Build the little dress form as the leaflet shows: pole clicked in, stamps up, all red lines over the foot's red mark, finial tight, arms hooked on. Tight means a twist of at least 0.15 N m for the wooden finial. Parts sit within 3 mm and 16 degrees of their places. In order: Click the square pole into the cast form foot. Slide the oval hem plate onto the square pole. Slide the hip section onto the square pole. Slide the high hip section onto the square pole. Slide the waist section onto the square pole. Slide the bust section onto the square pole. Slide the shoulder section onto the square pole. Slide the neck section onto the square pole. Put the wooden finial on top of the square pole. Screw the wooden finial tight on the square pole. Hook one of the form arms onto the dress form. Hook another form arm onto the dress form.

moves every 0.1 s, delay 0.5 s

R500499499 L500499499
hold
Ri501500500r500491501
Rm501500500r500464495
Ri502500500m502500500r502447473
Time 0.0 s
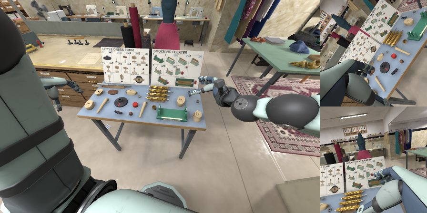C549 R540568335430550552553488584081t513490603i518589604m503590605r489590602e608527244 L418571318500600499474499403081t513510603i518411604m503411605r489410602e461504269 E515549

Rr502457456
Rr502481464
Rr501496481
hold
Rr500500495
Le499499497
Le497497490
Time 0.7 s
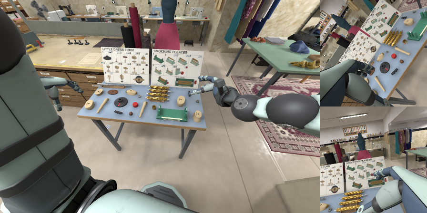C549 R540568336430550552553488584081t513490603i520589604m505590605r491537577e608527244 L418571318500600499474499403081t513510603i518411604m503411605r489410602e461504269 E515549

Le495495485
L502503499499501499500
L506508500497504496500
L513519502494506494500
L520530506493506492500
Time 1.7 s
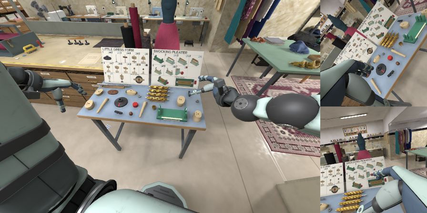C549 R541568336430550552553488584081t513489603i520589604m505590605r491534555e608527244 L422577319506600493468495405081t513510603i518411604m503411605r489410602e456504269 E515549

L479515539496490489500
L481505536497487490500
L488497532499485490500
L499491526500484491500
L509486520501484492500
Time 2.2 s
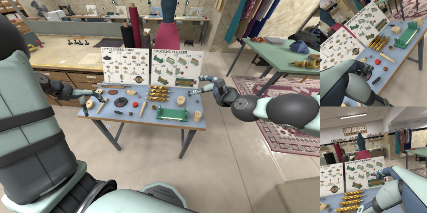C549 R540568335430550552553488584081t513489603i520589604m505590605r491534555e608527244 L427594329523595480465489407081t513510603i518411604m503411605r489410602e444511282 E515549

L520482512502484492500
L531480506503484493500
L539478500503484493500
L542478497503485494500
L544478494504486495500
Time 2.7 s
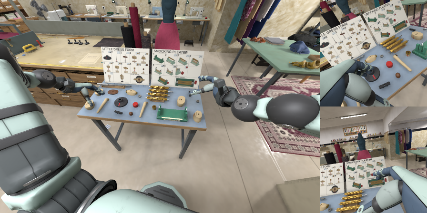C549 R541568335431550552553488584081t513489603i520589604m505590605r491534555e609527243 L421597347545588483485488402081t513510603i518411604m503411605r489410602e428519287 E515549

L545478492504487495500
L545479491504487495500
L545479490504486495500
L542481490504486495500
L538483491504486495500
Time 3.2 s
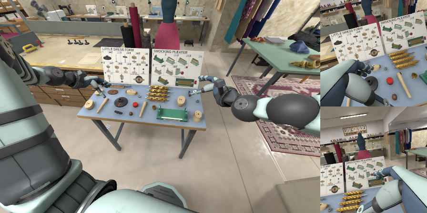C549 R540568335431550552553488584081t513489603i520589604m505590605r491534555e608527244 L439586352559581503515493401081t513510603i518411604m503411605r489410602e445508278 E515549

L528487493504488496500
L516492495504491497500
L506497497502494498500
L501499498501497498500
hold
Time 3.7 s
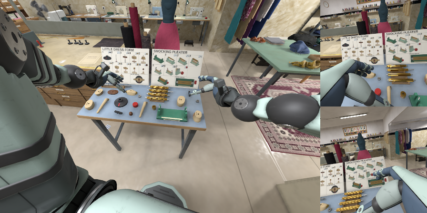C549 R540568335430550552553488584081t513489603i520589604m505590605r491534555e608527244 L462576348562575525539498408081t513510603i518411604m503411605r489410602e470504262 E515549

hold
hold
hold
hold
L499499498
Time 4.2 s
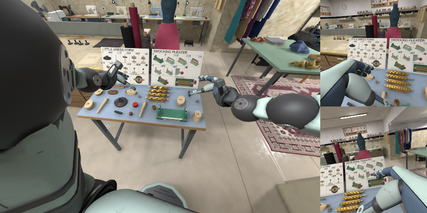C549 R540568335430550552553488584081t513489603i520589604m505590605r491534555e608527244 L468573347561571535550500414081t513510603i518411604m503411605r489410602e479505257 E515549

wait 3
B501502500
B503507501
B505514503
B508522504
B511530505
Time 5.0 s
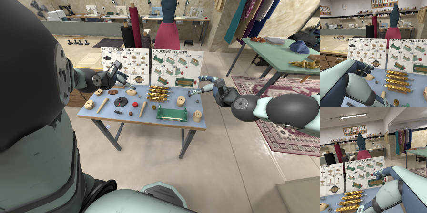C549 R540568335430550552553488584081t513489603i520589604m505590605r491534555e608527244 L468573347561571535550500414081t513510603i518411604m503411605r489410602e479505257 E515549

B514538507
R497500500 B516544508
B518549509
B521555510
B522560511
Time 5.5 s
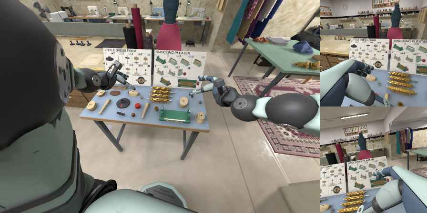C549 R540568336430550552553488584081t513489603i520589604m505590605r491534555e608527244 L468573347561571536550500414081t513510603i518411604m503411605r489410602e479505257 E515549

B523563511
B524565512
B525568512
B525569512
B525569512
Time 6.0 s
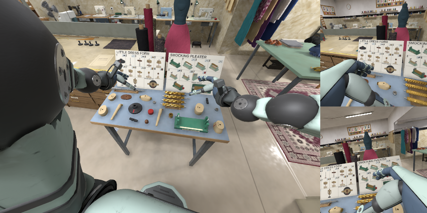C549 R540568336430550552553488584081t513489603i520589604m505590605r491534555e610527242 L468573347561571536550500414081t513510603i518411604m503411605r489410602e481505256 E515549

B525569513
B525567512
B524564512
B523562511
B521557510
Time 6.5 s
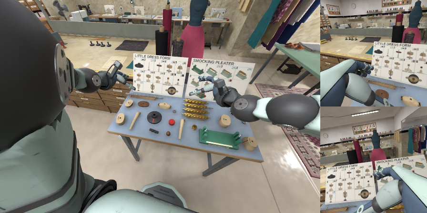C549 R540568335430550552553488584081t513489603i520589604m505590605r491534555e611527241 L468573347561571535550500414081t513510603i518411604m503411605r489410602e482505255 E515549

B519551509
B517546509
B514540507
B512533506
B509525505
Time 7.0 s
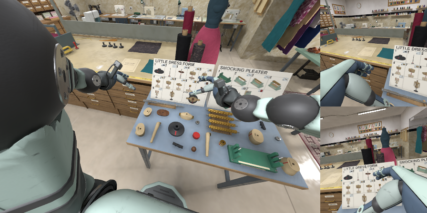C549 R541568335431550552553488584081t513489603i520589604m505590605r491534555e609527243 L469573347561571535550500414081t513510603i518411604m503411605r489410602e479505256 E515549

B507518503
B504510501
hold
hold
hold
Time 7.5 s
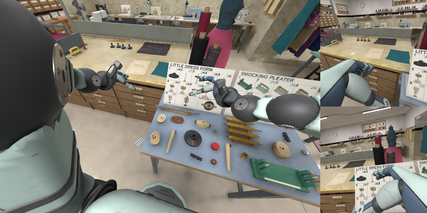C549 R541568335431550552553488584081t513489603i520589604m505590605r491534555e610527242 L469573347562570535550500414081t513510603i518411604m503411605r489410602e481505256 E515549

hold
hold
hold
hold
hold
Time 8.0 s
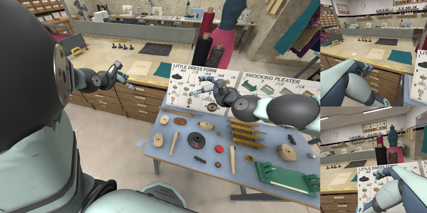C549 R540568335430550552553488584081t513489603i520589604m505590605r491534555e608527244 L468573347561571535550500414081t513510603i518411604m503411605r489410602e478505257 E515549

hold
R497505502498498498500t500503501i500494501m500497500
R493513508495496495500t500506501i500491501m500493500
R489524514493495492500t500509501i500489501m500491500
R486533518493494491500t500511500i500490500m500490500
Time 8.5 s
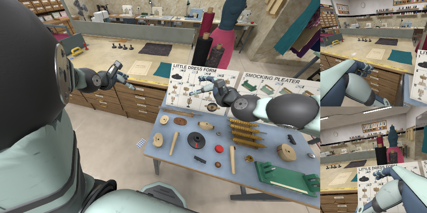C549 R540568335430550552553488584081t513489603i520589604m505590605r491534555e608527244 L468573347561571535550500414081t513510603i518411604m503411605r489410602e479505257 E515549

R485539520493494492500t500511500i500489500m500489500
R485541520493494492500t500511500i500489500m500489500
R485541519494495492500t500511500i500491500m500489500
R486542518495495492500t500506500i500496500m500495500
R486543517495495493500t500504500i500497500m500495500
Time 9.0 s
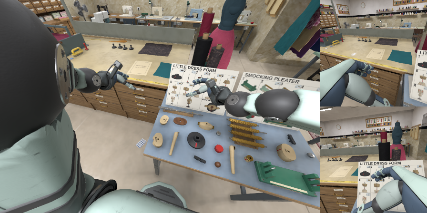C549 R537575339432559544548490587070t513497605i520578606m505582605r491534555e605527249 L468573347561571536550500414081t513510603i518411604m503411605r489410602e479505257 E515549

R486543517495495493500t500503500m500496500
R487543517495496492500t500503500i500497500m500498500
R487543517495496492500t501515497i499492498m500493498r500500498
R488541515496495492500t500502500i500500499m500499500r501500500e478526525
R489537513496495493500i500502500r500500501
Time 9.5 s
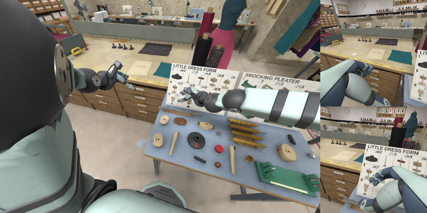C549 R529600350439574528536495593042t513512605i520565606m505567605r491534555e593534268 L468573347561571536550500414081t513510603i518411604m503411605r489410602e479505257 E515549

R492528509496496494500t499494501r500500501
R495517506497497495500
R498508502499498496500
hold
R500499498500500500500
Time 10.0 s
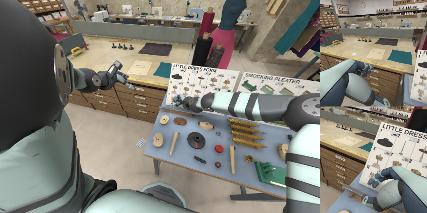C549 R523623358448584516527499596032t513518604i519562605m505563605r492534555e581546281 L468573347561571535550500414081t513510603i518411604m503411605r489410602e479505257 E515549

hold
R501500500
R503508506
R504516513
R505521517
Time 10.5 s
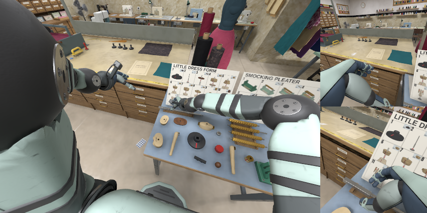C549 R522628360452587512524500597036t512515604i520563605m505563605r492534555e577548284 L468573347561571535550500414081t513510603i518411604m503411605r489410602e479505257 E515549

R505522517
R503522512
R499521507
R498519503
R497516501
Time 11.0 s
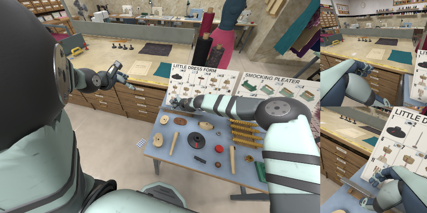C549 R523632364451587512524500597036t512515604i520563605m505563605r492534555e576551285 L468573347561571535550500414081t513510603i518411604m503411605r489410602e479505257 E515549

R497512500
R498509499
R500505499
hold
R500499499
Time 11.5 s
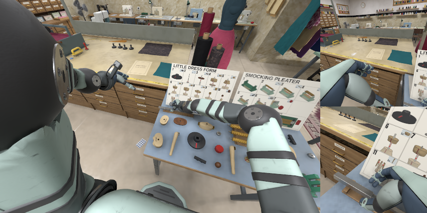C549 R523644369451587512524500597036t512515604i520563605m505563605r492534555e572562289 L468573347561571535550500414081t513510603i518411604m503411605r489410602e479505257 E515549

hold
hold
hold
R500498498
hold
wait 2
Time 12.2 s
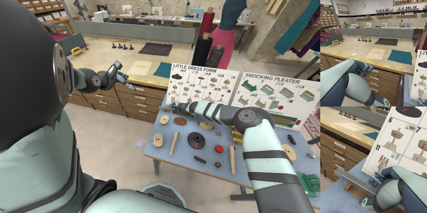C549 R522647369451587512524500597036t512515604i520563605m505563605r492534555e571565289 L468573347561571535550500414081t513510603i518411604m503411605r489410602e479505257 E515549

Rt500504500i500497500m500496500
Rt500505500i500496500m500495500
Rt500505500i500496500m500495500
Rt500504500i500496500m500495500
Rt500504500i500496500m500495500
Rt500504500i500496500m500495500
Rt500504500i500496500m500495500
Rt500504500i500496500m500495500
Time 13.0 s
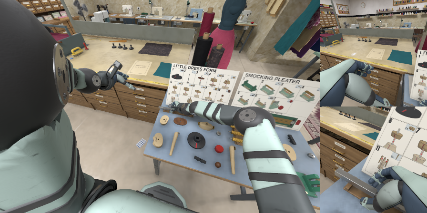C549 R522647369451587512524500597030t513518604i520561605m505560605r492534555e571565289 L468573347561571535550500414081t513510603i518411604m503411605r489410602e479505257 E515549

Rt500504500i500496500m500495500
Rt500504500i500495500m500495500
Rt500501500i500495500m500499499
R500499498t500508498i500497499m500495498
Rt502524490i498491496m499488494r500500498
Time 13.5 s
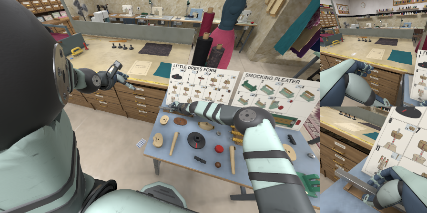C549 R522647369451587512524500597018t513524604i520555605m505553605r492534555e571565289 L468573347561571535550500414081t513510603i518411604m503411605r489410602e479505257 E515549

Rt505536480i497484492m499482490
Rt505536480m499481489r500500497
Ri498482491
R501494499m500480488r500500498
R501484499t505533482i499482492m499481489r500500498
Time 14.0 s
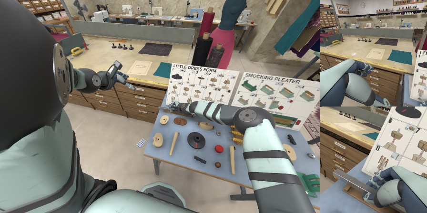C549 R522647369451587512524500597011t513526605i520550606m505550606r492534555e571565289 L468573347561571535550500414081t513510603i518411604m503411605r489410602e479505257 E515549

R501472497500498499500t504532482m500483490r500500498
R502463493500496497500t501531483m500485491r500500498
R503463490499493494500i503483493m500486493r500500498
R504470489498490490500t499530484r500501498
R504477489498487487500t498530485i503482492
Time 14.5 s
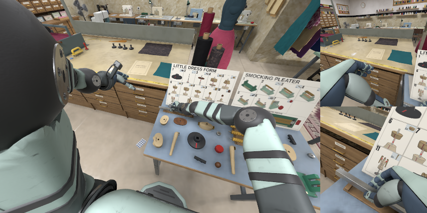C549 R522646369452587512524500597007t513529604i515550605m504549605r492534552e571564289 L468573347561571535550500414081t513510603i518411604m503411605r489410602e479505257 E515549

R503482489498486486500
R502484489499486486500t497529485m504488493r500501499
R502485489500486486500t496528485i502482492
R502485489501486486500t495528486i502483493m504489493
R503486488501486486500t495528486i500484493r500501499
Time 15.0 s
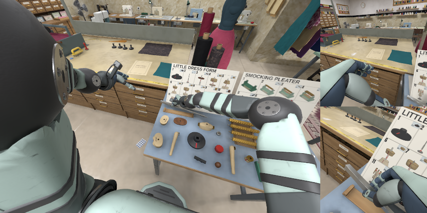C549 R524631366458591507515500599006t516530604i514551605m501546605r492534549e573551286 L468573347561571535550500414081t513510603i518411604m503411605r489410602e479505257 E515549

R503487489502486487500t497528487i498489496
R503488489503486487500t500525489i498493497
R502488489504486487500t507522491i499495498e494487493
R502488488504486487500t509520493i499497499
R503489488505486487500t511519493
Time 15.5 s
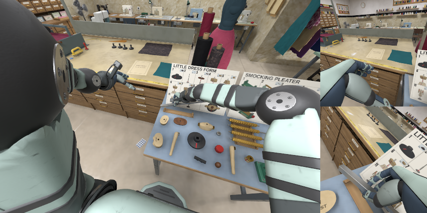C549 R526622360484599498487500599008t512528604i521548605m505549606r492535547e567538281 L468573347561571535550500414081t513510603i518411604m503411605r489410602e479505257 E515549

R503490489506486487500t511520493m495483491
R502490489506486488500t510520493
R502490488507486488500
R503491488508486488500t507520492m495484492
R503492489508487489500m495485492
